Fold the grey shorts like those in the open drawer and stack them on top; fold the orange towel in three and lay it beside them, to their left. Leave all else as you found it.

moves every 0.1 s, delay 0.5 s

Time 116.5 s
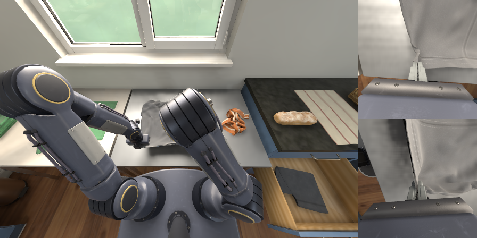C555 R525676325500599514499486599004e507548285 L449673318500600507600500501002e432540294 E500555

R500500497499500500500 L499501497
hold
R501500499
hold
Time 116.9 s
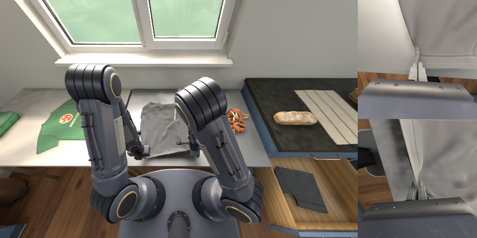C555 R524683315500600509500491600004e514548295 L449684306501600500600499500002e453546308 E500555

R501500499500500501526 L500500499500500500523
hold
R501499499500500500500
L500499499
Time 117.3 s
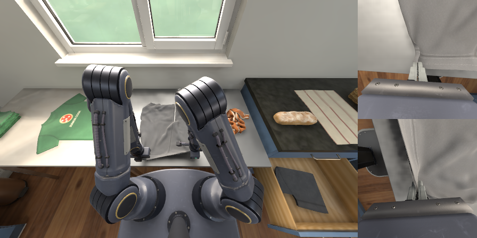C555 R524684315500600509500491600004e515549296 L449685305500600500600500500002e459549311 E500555

hold
R500500499
hold
hold
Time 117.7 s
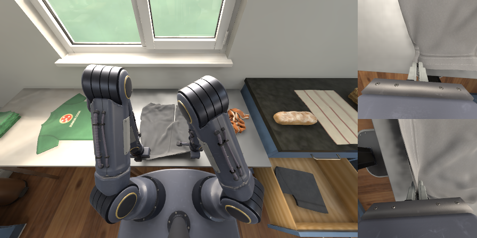C555 R524684315500600509500491600012e516549297 L449685305500600500600500500011e459549311 E500555

hold
hold
R500500499 L501500499
L502500499
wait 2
R501497490e494498491 L500490499
R501492483e489495481 L499481499
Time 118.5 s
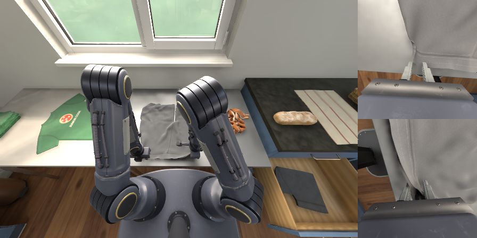C555 R524684315500600508500492600030e515549296 L449685305500600500600500500025e458549310 E500555

R500488483e491492476 L497477499
R499486489500501500500e493491475 L496476500500500500508
R502482495499505501500e493491471 L494474504
R505477498497509501500e489492465 L492473508500500500517
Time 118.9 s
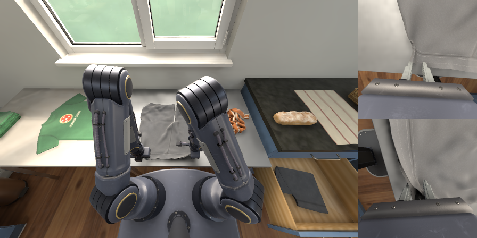C555 R524684315500600509500491600030e515549296 L450685305500600500600500500025e459549311 E500555

R509473499496511500500e488494461 L491473513
R511469501496512500500 L489472518500500500512
R513468502496512500500 L488472521
R514469503496512500506 L488473521
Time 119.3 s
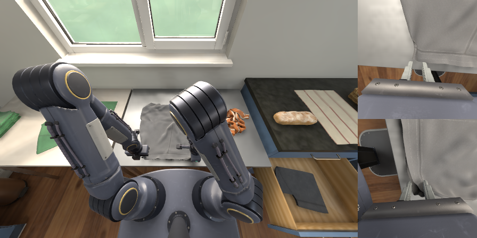C555 R524679309500600509500491600030e512545287 L449676306500600500600500500025e436540297 E500555

R515473505498512500500 L488476519
R516475508499512500512 L488477518
R518476511500512500500 L487478518
R520477515500512500506 L487479518
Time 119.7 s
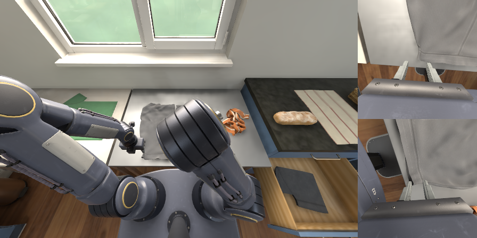C555 R527668309500600504515496599030e508542272 L444664311500600500600500500049e424536280 E500555

R522478518500512500500 L487480518
R524479521500512500506 L487480518
R526480523500511500500 L487481518
R528481525500511500506 L486482518
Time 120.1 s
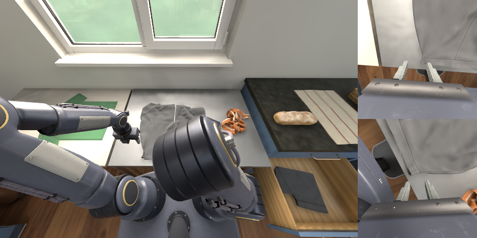C555 R533656311500600500532500595042e509540263 L439654320500600500600500500049e422535272 E500555

R529482528500512500500 L486484518
R529483528500511500500e510501527 L486486517
R518490516500507499500e508500516 L492491510
R507496504e502500504
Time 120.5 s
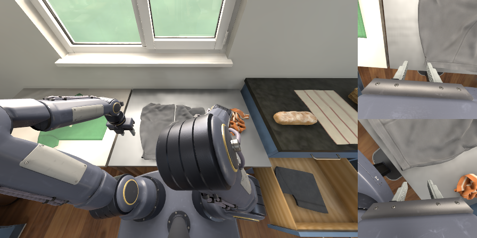C555 R542646319500600500548500587054e510540266 L433645328500600500600500500049e422534270 E500555

R501499499501500500500e499500500
hold
hold
hold
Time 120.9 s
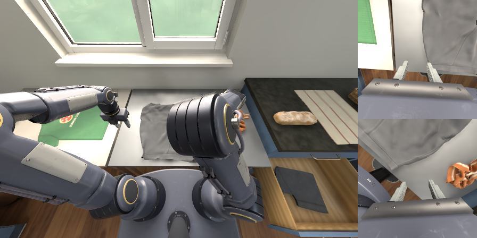C555 R554638331499600499562501578060e513541277 L426638336500600500600500500049e421535271 E500555

R500500501501500500500
R498502507503499501500
R495505515505498503500
R493507522508497504500
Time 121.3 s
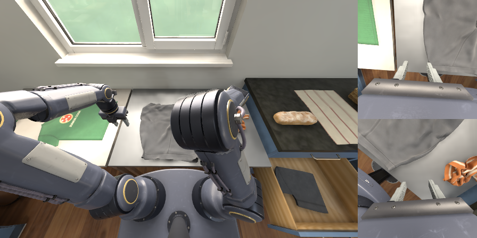C555 R556637332500600500564500577060e514541278 L426637337500600500600500500049e421535272 E500555

R491507530511496505500
R489507537514497506500
R489507543517498506500
R489504548519499506500
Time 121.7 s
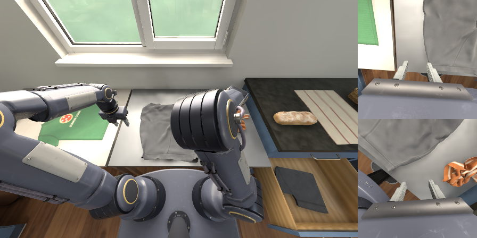C555 R555638334499600502563499577060e514541279 L426637337500600500600500500049e421535272 E500555

R491500552521501506500
R495497554522504505500
R501493553522508504500
R508490550520512503500e534498514
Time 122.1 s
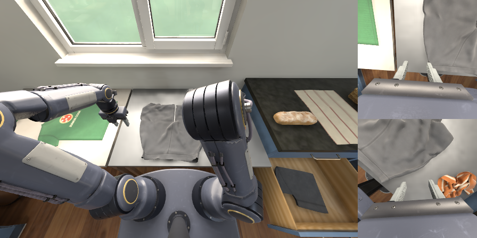C555 R551641346492598516560492579060e519540283 L426637337500600500600500500049e421535272 E500555

R516488545518516502500e538497512
R523488536514519501500e539498510
R528489525509521501500e538499507
R530492514503523501500e537500504
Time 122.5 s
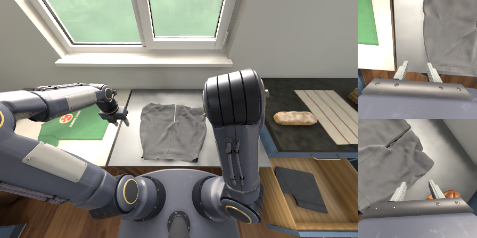C555 R547643368485589544563474574060e528539290 L426637337500600500600500500049e421535271 E500555

R529496503497523502500e536500502
R525500493492521503500e533501500
R525503486488520504500
R527505482485520504500
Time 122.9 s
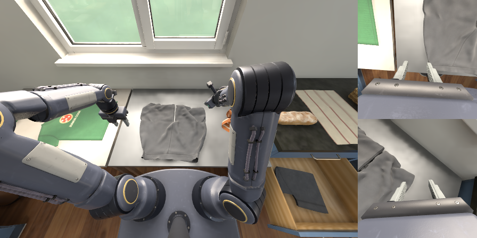C555 R552639388495574567577461550060e543538296 L426637337500600500600500500049e421535271 E500555

R526505480483518504500
R520504478482514505500e523507504
R512502476482511507500e523507503
R507499475482509509500e520506502
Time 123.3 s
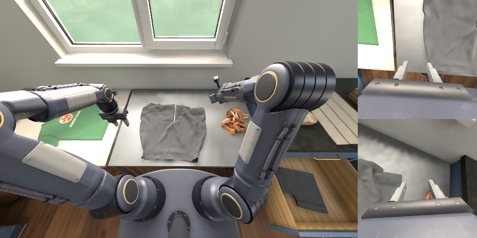C555 R564637390515576563590464523060e558538297 L426637337500600500600500500049e421535271 E500555

R501497476483507510500e517506501
R497495478485505510500e515505500
R495494482488503510500e513504500
R495493485491502509500e511503500
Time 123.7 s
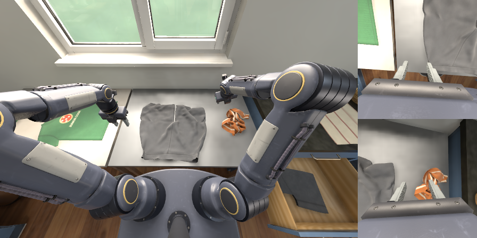C555 R574639383523590538596473507060e569540297 L426637337500600500600500500049e421535271 E500555

R496493488492501508500
R496494491495500506500
R497497495497500503500
R499499497
